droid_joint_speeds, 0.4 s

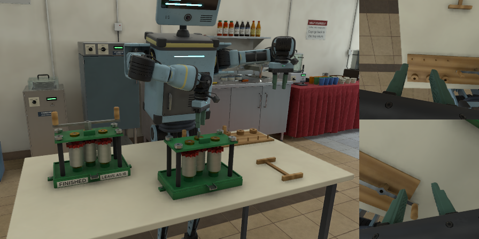R joints 99 17 -104 120 83 -78 65, 296 -23 153, 0 0 -100, 63 -78 1, 46. L joints 114 77 -90 119 -80 102 -150, 349 389 320, 0 1 -100, -22 -98 -1, 41. Torso joints 512. Base. Camera 1469 -644 540, -88 38 -27, 40 92 1

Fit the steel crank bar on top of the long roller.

[-0.11, -0.42, -0.14, 0.02, -0.18, 0.08, -0.51, 0.58, 0.00, 0.00, 0.00, 0.00, 0.00, 0.00, 0.00, 0.63, 0.000, 0.000, 0.000, 0.000]
